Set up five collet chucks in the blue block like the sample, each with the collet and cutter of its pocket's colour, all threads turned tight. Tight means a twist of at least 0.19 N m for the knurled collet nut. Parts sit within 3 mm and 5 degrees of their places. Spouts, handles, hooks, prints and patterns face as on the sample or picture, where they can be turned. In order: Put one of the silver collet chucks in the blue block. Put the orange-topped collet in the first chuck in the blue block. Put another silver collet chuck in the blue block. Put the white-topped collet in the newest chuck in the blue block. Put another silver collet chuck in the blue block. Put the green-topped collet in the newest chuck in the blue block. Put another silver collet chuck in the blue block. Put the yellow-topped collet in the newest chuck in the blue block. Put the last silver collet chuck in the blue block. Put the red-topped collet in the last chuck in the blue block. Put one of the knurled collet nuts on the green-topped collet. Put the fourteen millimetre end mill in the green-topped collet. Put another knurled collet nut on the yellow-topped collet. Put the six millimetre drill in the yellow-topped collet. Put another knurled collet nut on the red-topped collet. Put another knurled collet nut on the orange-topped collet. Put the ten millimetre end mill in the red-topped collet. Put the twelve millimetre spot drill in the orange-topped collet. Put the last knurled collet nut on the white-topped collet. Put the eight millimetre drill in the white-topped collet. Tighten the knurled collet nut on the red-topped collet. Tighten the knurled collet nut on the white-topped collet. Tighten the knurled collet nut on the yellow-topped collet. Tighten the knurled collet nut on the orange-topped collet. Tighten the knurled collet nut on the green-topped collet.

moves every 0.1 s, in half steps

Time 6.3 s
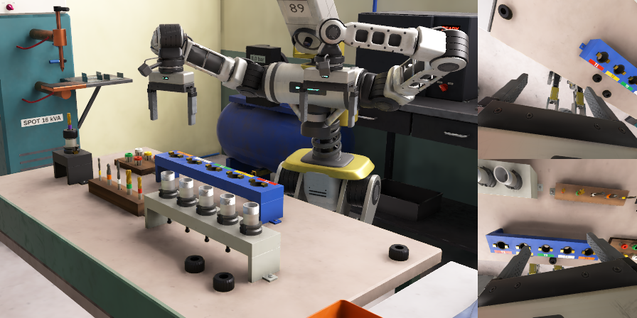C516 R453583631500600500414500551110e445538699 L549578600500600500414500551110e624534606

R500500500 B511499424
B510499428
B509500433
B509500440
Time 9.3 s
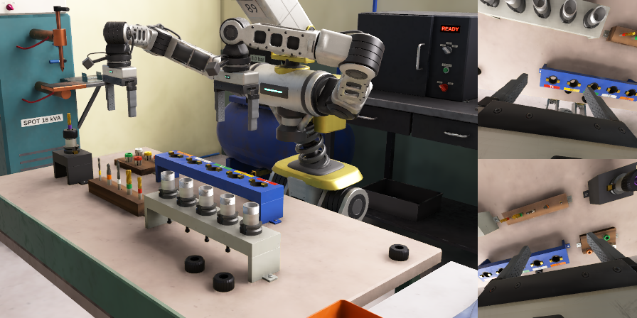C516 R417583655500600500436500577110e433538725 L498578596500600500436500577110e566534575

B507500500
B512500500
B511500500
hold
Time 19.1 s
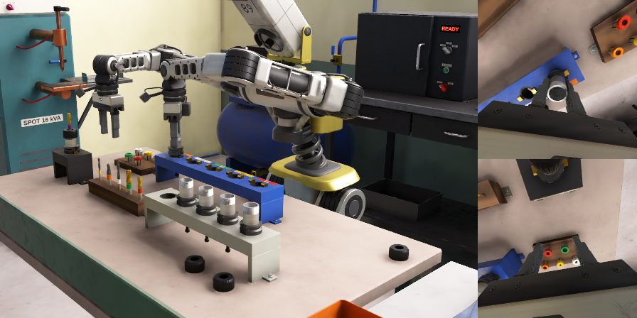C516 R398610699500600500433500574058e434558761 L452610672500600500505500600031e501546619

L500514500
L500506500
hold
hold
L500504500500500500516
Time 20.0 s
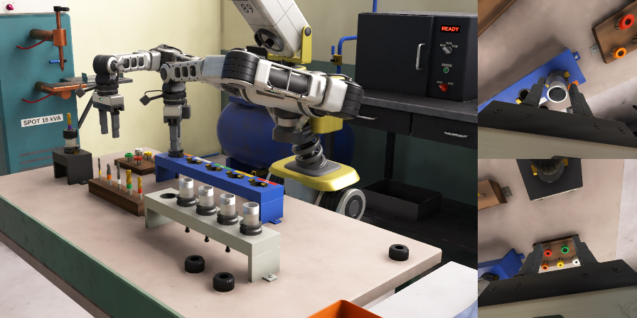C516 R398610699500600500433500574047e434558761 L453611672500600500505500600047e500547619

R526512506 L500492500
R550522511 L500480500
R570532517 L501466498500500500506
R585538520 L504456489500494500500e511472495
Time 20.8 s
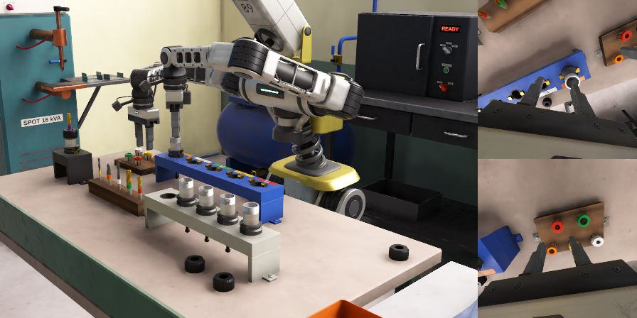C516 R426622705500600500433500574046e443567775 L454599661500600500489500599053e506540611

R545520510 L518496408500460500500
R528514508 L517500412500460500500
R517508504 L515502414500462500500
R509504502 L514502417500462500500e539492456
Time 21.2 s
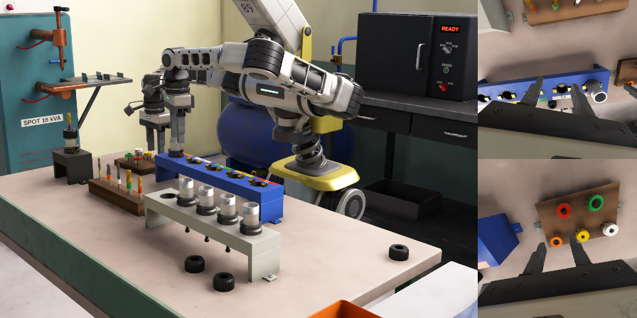C516 R433625706500600500433500574046e446569777 L458599642499600500461500592053e515539597

L514502419500460498500
L515502421500460498500
L515502421500462500500
L515502421498462500500
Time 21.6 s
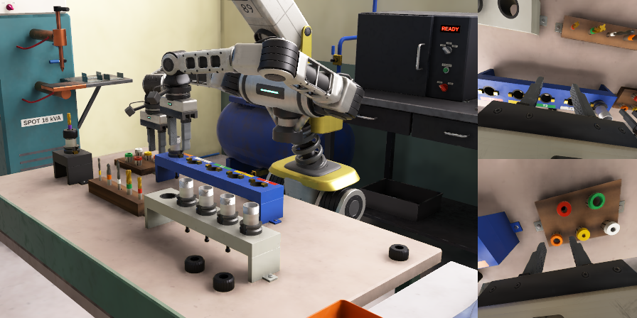C516 R433625706500600500433500574046e446569777 L461600624500600501436500577053e523538588

L515502423498462500500
L515502423500460500500
L515502421500460500500e535498475
L514502419500462500500e534496480
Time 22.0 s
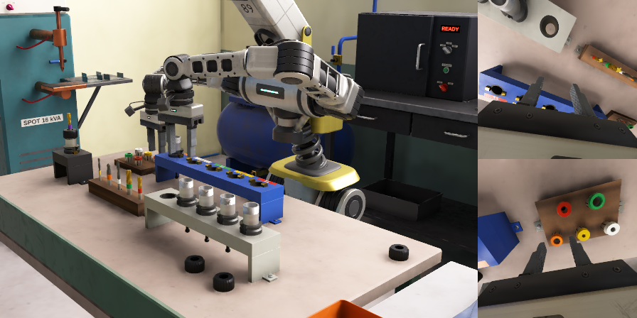C516 R433625706500600500433500574046e446569777 L464600607500600500416500555053e531538582

L514502417500462500500
L515502414500460500500
L517504412500462500500
L515502414500464500500
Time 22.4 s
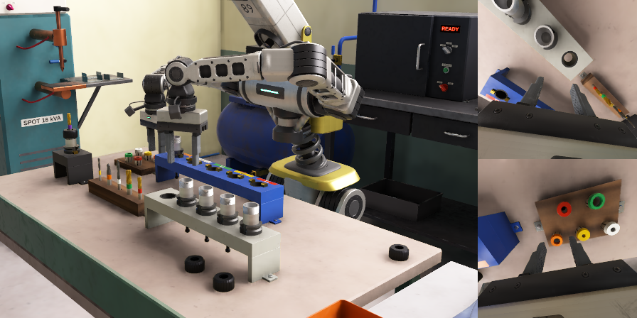C516 R433625706500600500433500574046e446569777 L467601589500600500404500529053e538540577

L514502419498468499500
L513502431498474499500
L510502444500478500500
L508502461500486500500
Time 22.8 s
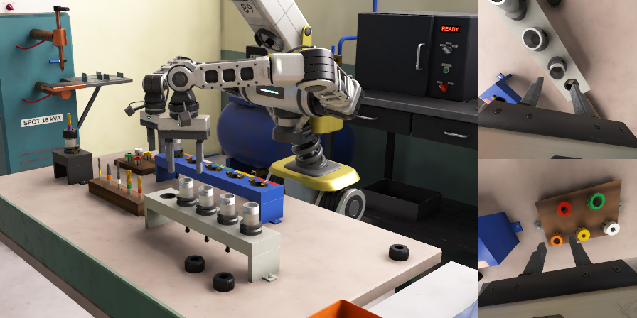C516 R433625706500600500433500574046e446569777 L469601574500600500400500508053e541542575

L505500476500492500500
L502500489
hold
hold
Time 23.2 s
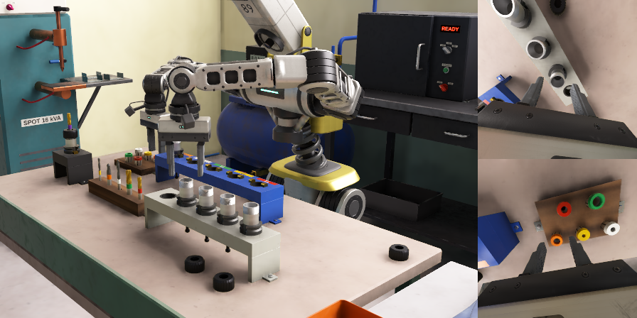C516 R433625706500600500433500574046e446569777 L470601571500600500400500505053e542542574

hold
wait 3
R502508500 L500512500
R502518500 L500526500
R500520500 L500540498
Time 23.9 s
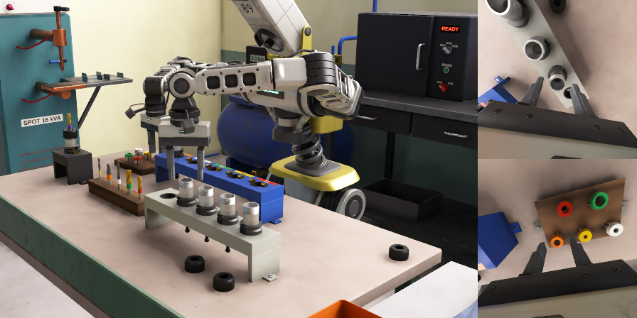C516 R433628706500600500433500574046e446569777 L470605571500600500400500505053e542544574

R500516498498500500460 L500544500e497510497
R500510500498500500460 L500536500
R500504500500500500469 L500522500498500500460
L500512500498500500460
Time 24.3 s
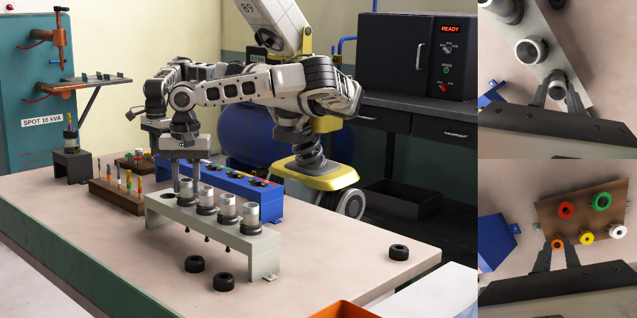C516 R433629706500600500433500574024e446569777 L470611571500600499400500505031e541546573

L500506500500500500467
hold
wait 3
R500490500
R500472500
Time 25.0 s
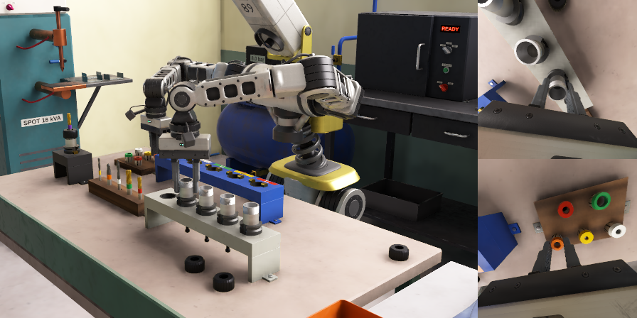C516 R433628706500600500433500574024e446569777 L470611571500600500400500505031e541546573

R500452498
R503438495
R512426481
R520422463
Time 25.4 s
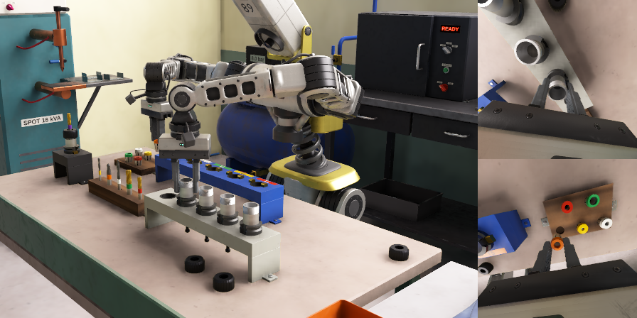C516 R435614704500600500433500574024e444567776 L470611571500600500400500505031e541546573

R530424444e459448448
R538430432e458434434
R542436423e461426421
R543442418e468426415
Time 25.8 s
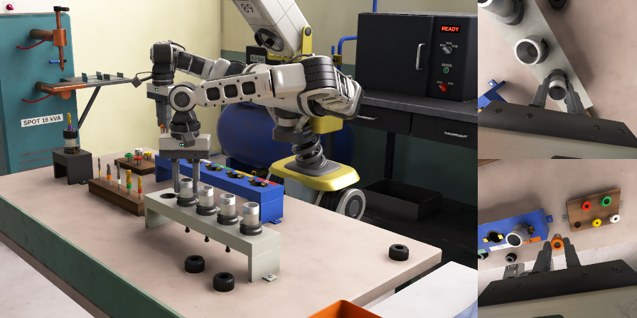C516 R443599689500600500433500574024e435554762 L470611571500600500400500505031e541546573

R543452420e478432413
R541462427
R533478439
R524492453
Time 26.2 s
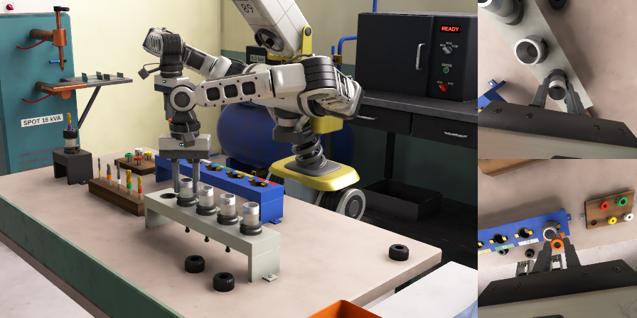C516 R451592674500600500433500574024e432542745 L470611571500600500400500505031e541546573

R514504472
R505510487
R501508496
R500506500 L500506500
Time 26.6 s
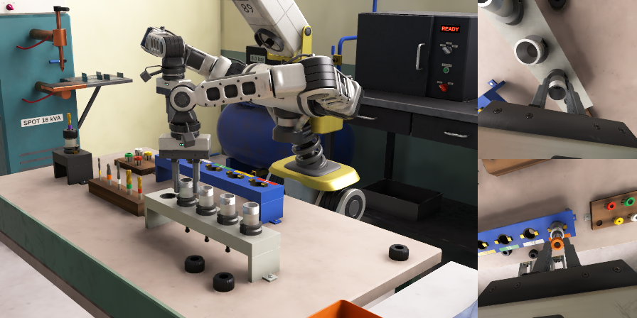C516 R452594672500600500433500574024e431541740 L470611571500600500400500505031e541546573

R500502500
hold
hold
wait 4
R500512500
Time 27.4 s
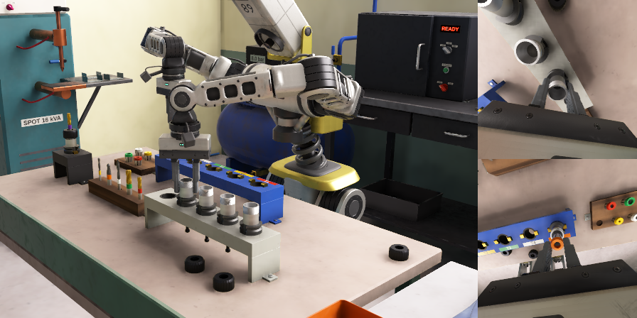C516 R452594672500600500433500574024e431541740 L470611571500600500400500505031e541546573

R500526498
R498536499
R500536500e498508499
R500530500e498504499
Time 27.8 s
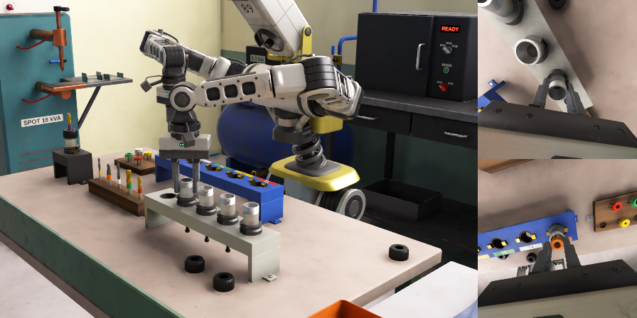C516 R452601672500600500433500574024e430543740 L470611571500600500400500505031e541546573

R500520498
hold
R500502500
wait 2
R500502500500500500516 L500492500
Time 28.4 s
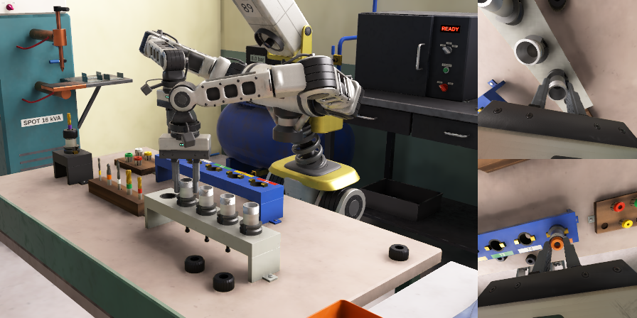C516 R452603671500600500433500574024e429544740 L470611571500600500400500505031e541546573

R500500500 L500472500
L498440500
R500496500 L499418502
R500494500 L500410502
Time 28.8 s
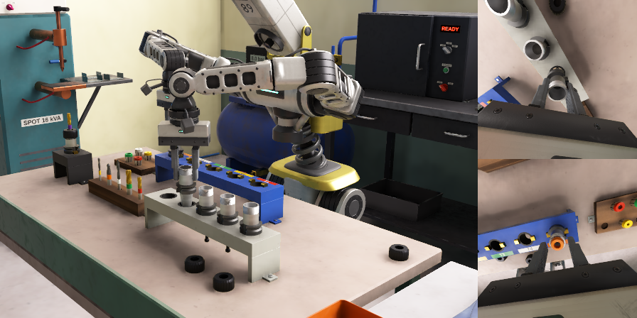C516 R452603671500600500433500574040e429544740 L470601571500600500400500505031e542542574

R500492500500500500506 L501416504
R499482502500502500500 L498434519500510500500
R494472510500504500500 L497454540500520500500
R482474529500508500500 L497470560500530500500
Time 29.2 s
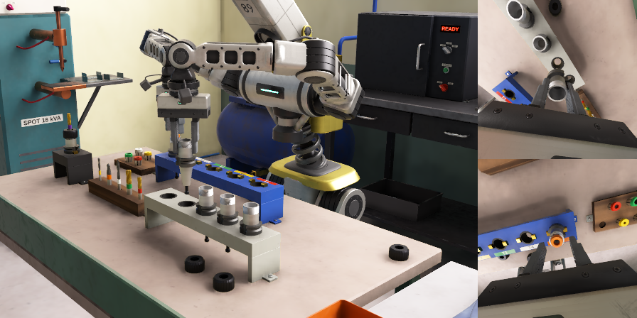C516 R452599672500600500434500575046e430543741 L470588575500600500401500512031e542537577

R468484548500512500500 L498480572500536500500e499480513
R452506568500516500500 L498486579500538500500e495482513
R445528580500520500500 L497490577500538500500e491488512
R442542585500524500500 L496492573500538500500e488492511
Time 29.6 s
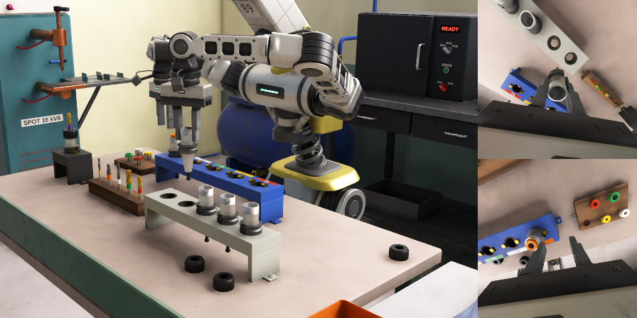C516 R443600685500600499443501582046e434551757 L469585591500600500408500539031e540534579

R443548583502524500500 L496494571500538500500e484492512
R443552581502524500500 L497496568500538500500e484494512
R443554581500524502500 L497496566500538500500e483494514
R443552583500524502500 L497496566500538500500e481494515
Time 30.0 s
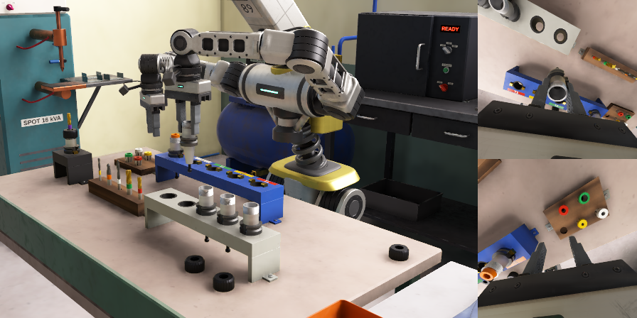C516 R430611703500600499458501591046e443565774 L469584605500600499422500563031e537532582

R445550580500524502500 L497496566500538500500e479494517
R450548575502520500500 L499496566502538500500e477494518
R454544566502518500500 L499496566502538500500
R462536556500514502500 L497494566500538500500
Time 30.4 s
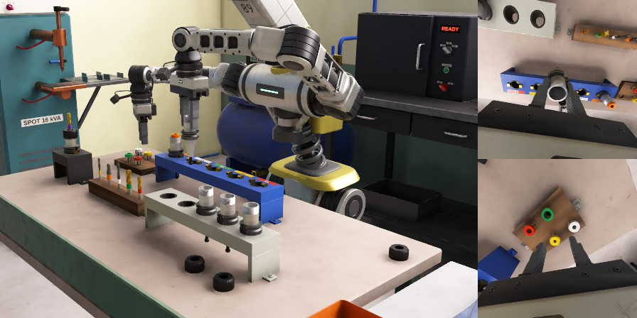C516 R420621719501600500473500596046e452574783 L468584620500600500443500582031e532531586

R469526544500510502500 L497496566500536500500
R480516527500506502500 L497496568500536500500
R487510515 L498498570500538500500
R494504508500502500500 L498498572500538500500
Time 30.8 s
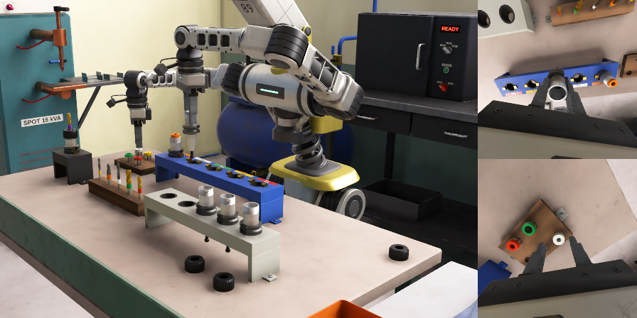C516 R415625726500600500478500598046e456576785 L468584632500600500465500594031e525531591

R499502502 L498500572500538500500e467496536
R500500500 L498504570500534500500e468496538
L496508564500530500500e469500536
L496512552500526500500
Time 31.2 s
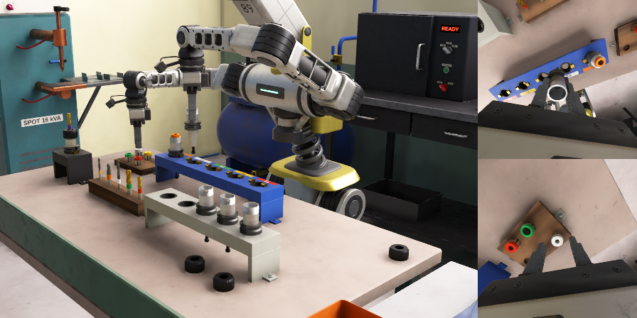C516 R415625727500600500479500598046e456576785 L467585649500600500493500600031e519531599

L497516540500520500500
L499516523500512500500
L500512510500508500500
L500506502
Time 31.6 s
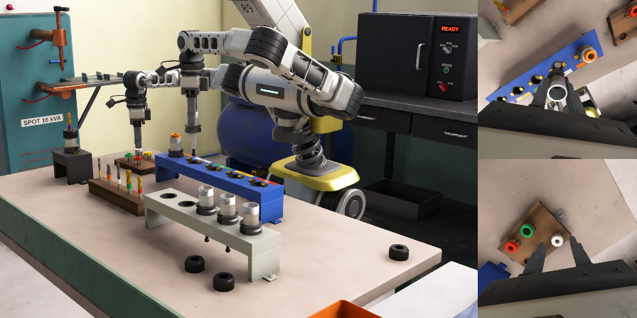C516 R415625726500600500479500598046e456576785 L467589655500600499504501600031e515533602

hold
hold
hold
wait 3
R500510500 L502508500
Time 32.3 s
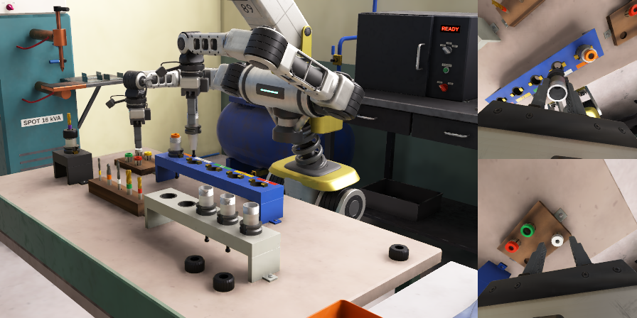C516 R415625726500600500479500598046e456576785 L467589655500600500505500600031e515533602

R502518500 L502524500
R502520500 L502544500
R500516500500500500460 L500556500
R500510500500500500460 L500562500
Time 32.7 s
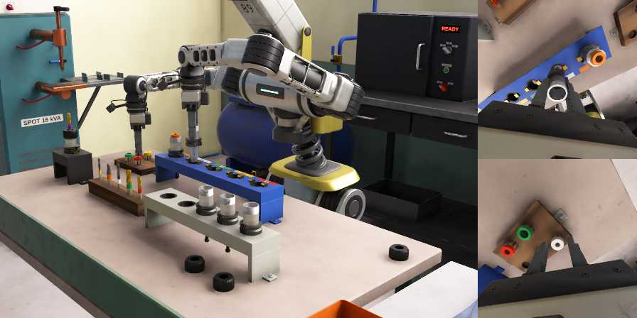C516 R415629726500600500479500598025e456576785 L467600655500600500505500600031e514537600

R500504500500500500462 L500560500e489522496
Re500506500 L500546502e492516500
L500530502e494512499
L500520500e496510499
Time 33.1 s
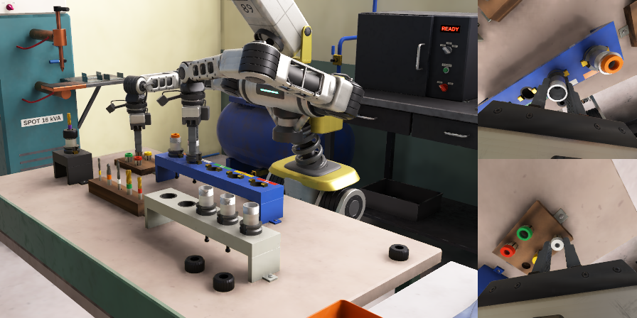C516 R415629726500600500479500598024e456577785 L467610655500600500505500600031e511541600

L500514500e498506499
L500508500e500502500
hold
hold
hold
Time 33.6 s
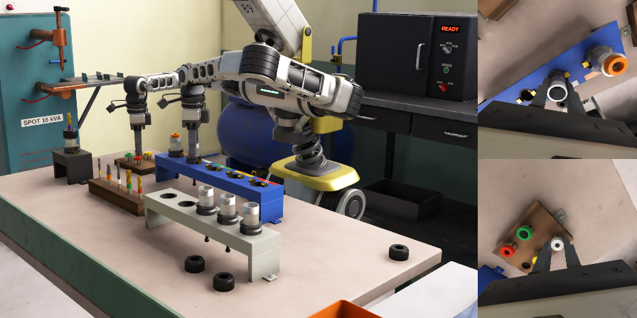C516 R415629726500600500479500598024e456577785 L467611655500600500505500600031e511542600

R500488500 L500502500500500500517
R500472500
R501450498 L500500500
R506436492
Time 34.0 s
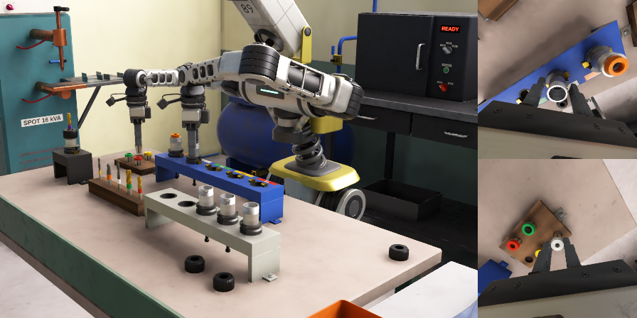C516 R415622726500600500479500598024e456577785 L467611655500600500505500600048e511542600

R520428473 L500494500
R536426451 L500490500
R548432433 L502480500
R557444425 L501468498500500500505
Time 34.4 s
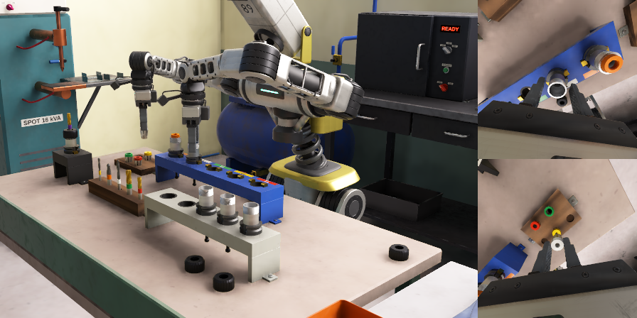C516 R423607715500600500479500598024e450571781 L467608655500600500505500600048e512541600

R562456420 L502458489500494500500
R561462418 L504454474500488500500
R563464416e455436437 L508462445500476500500
R564464413e459426429 L513478421500468500500
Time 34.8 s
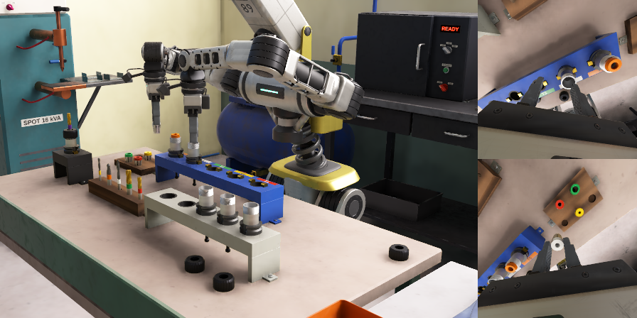C516 R436599697500600500479500598024e440560770 L468599647500600500492500600053e516537596

R564464413e466424422 L515490412500462500500
R563466416 L515496412500460500500
R563464416 L515500414500460500500e550496460
R562466414 L514502417500462500500
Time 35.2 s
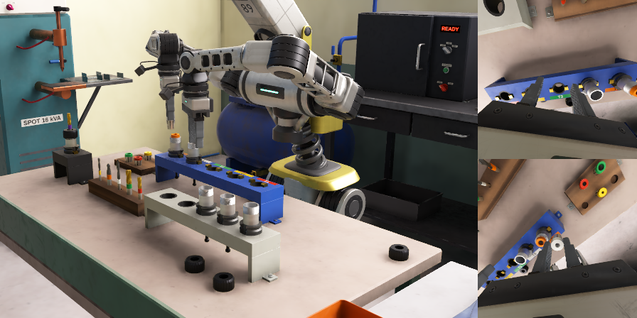C516 R450591679500600500479500598024e433545752 L471599628500600500464500593053e527536586

R564468411 L513502421500462500500
R562476414e505444396 L513502421500462500500
R560488421e511454403 L513502423500460498500
R553502428e513468413 L513502423500460500500
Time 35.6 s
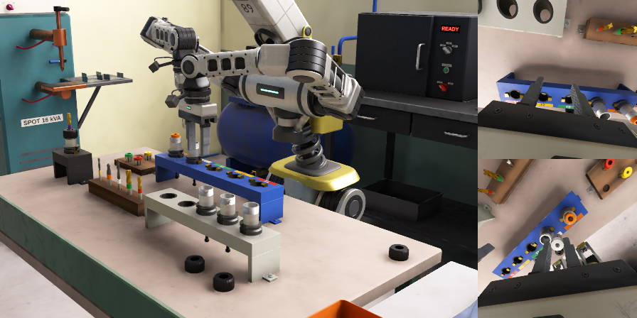C516 R463587662500600500479500598024e433533730 L474599612500600500439500579053e537537579

R537520448 L511502424500462500500
R523532468 L511502424498462500500
R509530486 L512502425498462500500
R503520495 L513502423500460500500e532502487
